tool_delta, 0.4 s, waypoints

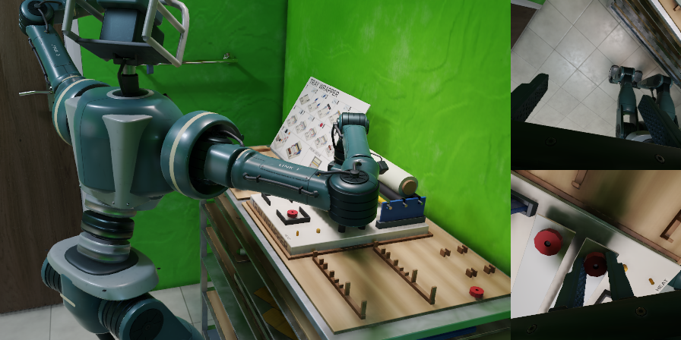R 227 541 1107, 0 100 0, -50 -1 -87, 25. L -364 312 1629, 0 100 0, 75 0 -66, 110. Base. Camera 640, 1 37 93, 100 -3 0

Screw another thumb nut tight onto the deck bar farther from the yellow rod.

R500499499500500597515 L500500500 B500500500
